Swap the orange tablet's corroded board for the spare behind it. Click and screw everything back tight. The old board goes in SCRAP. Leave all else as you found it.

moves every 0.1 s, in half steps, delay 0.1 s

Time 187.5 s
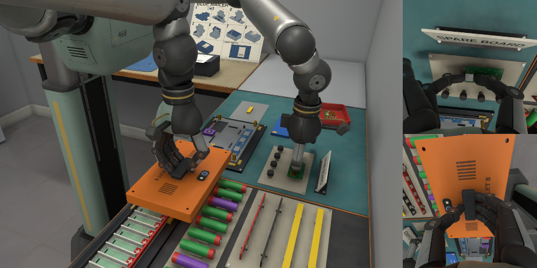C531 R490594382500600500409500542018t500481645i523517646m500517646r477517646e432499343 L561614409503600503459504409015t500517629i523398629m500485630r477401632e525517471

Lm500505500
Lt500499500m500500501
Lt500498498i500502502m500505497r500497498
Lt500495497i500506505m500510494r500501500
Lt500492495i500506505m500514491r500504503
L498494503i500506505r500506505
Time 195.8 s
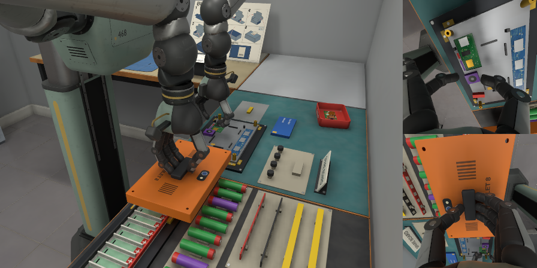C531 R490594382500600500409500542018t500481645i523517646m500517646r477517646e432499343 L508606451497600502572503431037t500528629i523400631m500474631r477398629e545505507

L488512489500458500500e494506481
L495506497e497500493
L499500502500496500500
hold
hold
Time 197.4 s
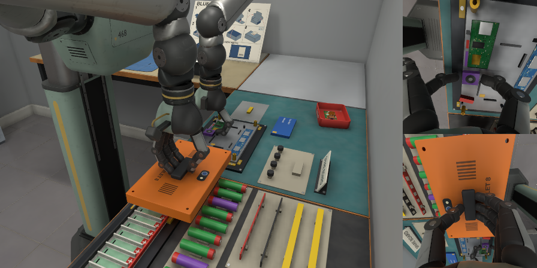C531 R490594382500600500409500542018t500481645i523517646m500517646r477517646e432499343 L506613448498600501592502461036t500528629i523400631m500474631r477398629e544510502

Lm500505500
Lt500498500m500505500
Lt500500499m500506497
Lt500492496i500500499m500516491r500503502
Lt500485491i500503502m500525483r500506505
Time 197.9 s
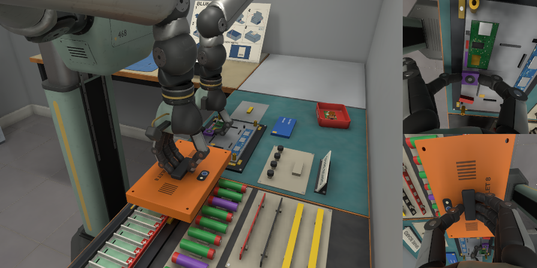C531 R490594382500600500409500542018t500481645i523517646m500517646r477517646e432499343 L506613448498600501592502461026t500524629i523401632m500480630r477398630e544510502

L498498503t500483490i500505504m500525484r500506505
L498494503t500482490i500505503m500527484r500506505
L499490502i500503502r500506505
L499488502i500502501m500527483r500507505
L499488502r500506504
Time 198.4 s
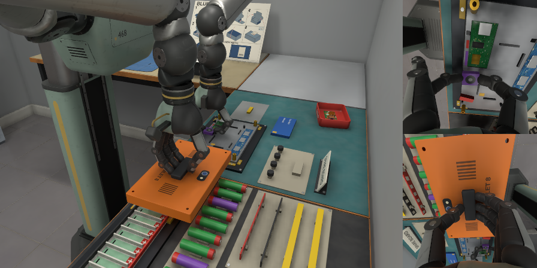C531 R490594382500600500409500542018t500481645i523517646m500517646r477517646e432499343 L506612448498600501592502461024t500522628i523412641m500481630r477407637e544509502

L501482506
L505478513i500497498r500504502
L511484530500502500500r500504502
L519494540500504500500r500504502
L515508535r500505502
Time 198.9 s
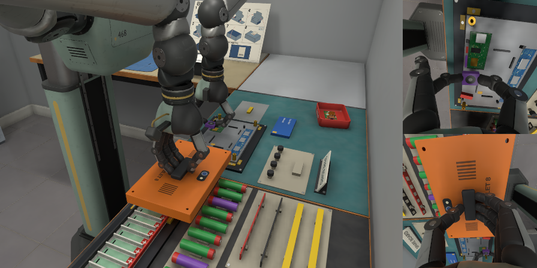C531 R490594382500600500409500542018t500481645i523517646m500517646r477517646e432499343 L508608452498600501592502460024t500522629i523415643m500481630r477415642e545507506

L510516521500502500500
L503512509r500505502
hold
hold
hold
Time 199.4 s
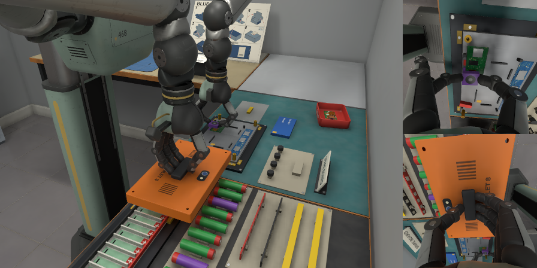C531 R490594382500600500409500542018t500481645i523517646m500517646r477517646e432499343 L510610455498600501591502459024t500522628i523415642m500481630r477421644e547508511

L498500503t500479487m500531478
L499504502498502499500t500476484m500534473r500501501
L499508502499506497500m500535472
L499510502t500474483m500537471
L499510502
L499510502
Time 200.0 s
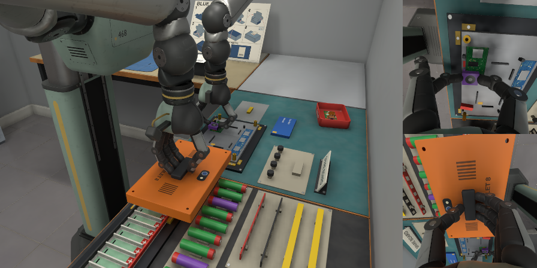C531 R490594382500600500409500542018t500481645i523517646m500517646r477517646e432499343 L510612455499600501590501456023t500522629i523415642m500481631r477422645e547509510

L498512503
L498516503
L498520503500500500500
L498524503t500476484m500538469
L498526503
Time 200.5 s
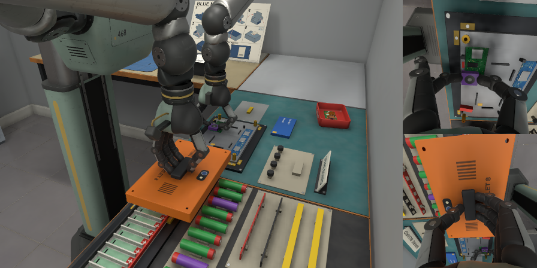C531 R490594382501600500409500542018t500481645i523517646m500517646r477517646e432499343 L510613455500600500590500456024t500521628i523415642m500480631r477422645e547510510

L495530504
L495534504e501518491
L499498502t500475486m500538472
hold
hold
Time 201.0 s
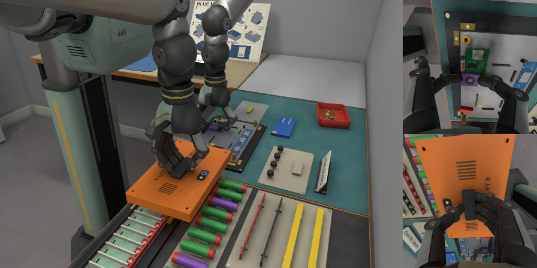C531 R490594382500600500409500542018t500481645i523517646m500517646r477517646e433499343 L510613455500600500590500456024t500522628i523415642m500481630r477422645e547509509

R498496503 Lt500476484m500538469
hold
hold
L499498502
hold
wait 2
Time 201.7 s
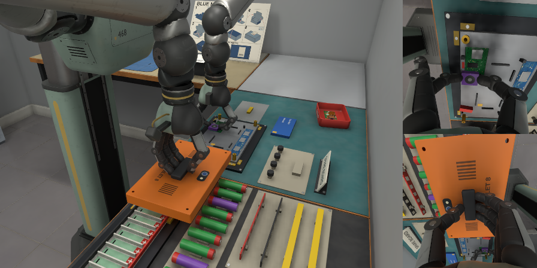C531 R490594382500600500409500542018t500481645i523517646m500517646r477517646e432499343 L510613455500600501590501456024t500522628i523414642m500480631r477422645e547509509

Lt500481488m500531478
Lt500493497i500499500m500513495
Lt500501500m500501500
Lm500500501
Lt500501500i500500501m500499500
Lt500501500i500502501
Lt500503500i500499500m500498499r500498499
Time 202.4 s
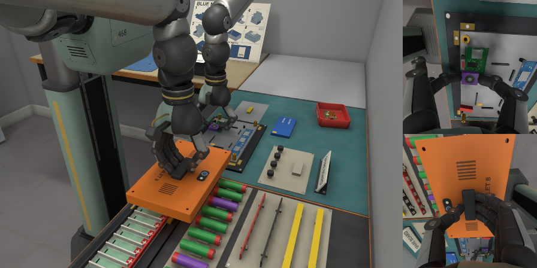C531 R490594382500600500409500542018t500481645i523517646m500517646r477517646e432499343 L510613455500600501590501456027t500523629i523414642m500478632r477422645e547509509

Lt500507500i500493496m500494499r500491495
Li500490494m500494499r500486492
Lt500503500i500487491m500496499r500484490
Li500493494m500499500r500487491
Lm500501500r500489492
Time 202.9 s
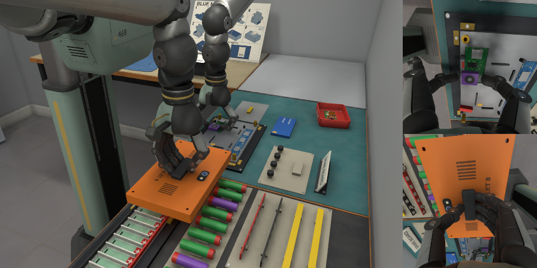C531 R490594382500600500409500542018t500481645i523517646m500517646r477517646e432499343 L510613455500600501590501456039t500529628i523407637m500473630r477407637e547509509

L499498502i500496497r500493494
L496484499500502500500t500499501i500494496
L490468490500506500500r500499499
L478468461501512503500i500496497
L466478433502520504500i500496497r500497498
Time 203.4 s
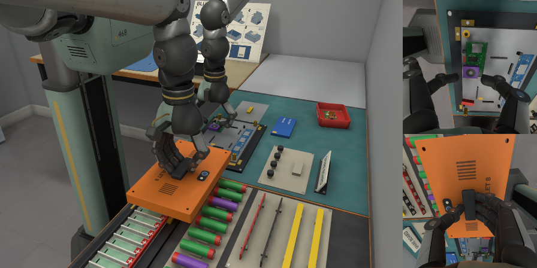C531 R490594382500600500409500542018t500481645i523517646m500517646r477517646e432499343 L509609453499600501588501453037t500528629i523403634m500474630r477401632e546507509

L460488421502522504500i500496496r500496497
L461494422502522504500i500496496r500498498
L471504443501516503500
L483514469499510502500i500498498r500499499
L491512489
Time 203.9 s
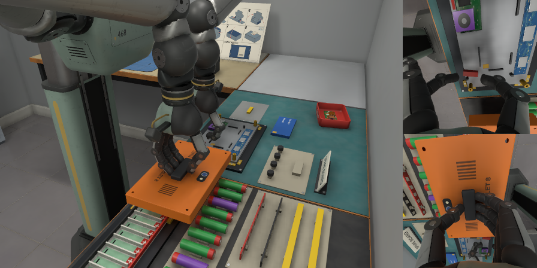C531 R490595382500600500409500542018t500481645i523517646m500517646r477517646e433499343 L499608434496600504579505438037t500528629i523402633m500474630r477399631e538507490

hold
Li500497498
hold
Li500496497
Rt500521491i500490497 L499504502500498500500i500496496
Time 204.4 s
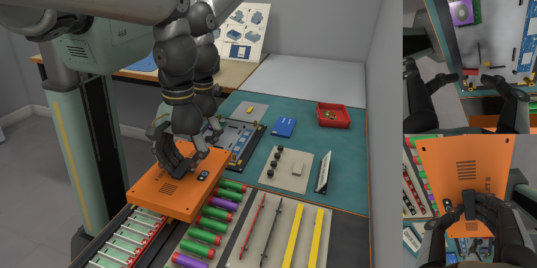C531 R490594382500600500409500542018t500481645i523517646m500517646r477517646e433499343 L499609433496600503578505438037t500528629i523401633m500474630r477399631e537508488

L499510502500496500500
L498514503500494500500i500497497
L498512503500494500500
L498510503e498502496
L498508503
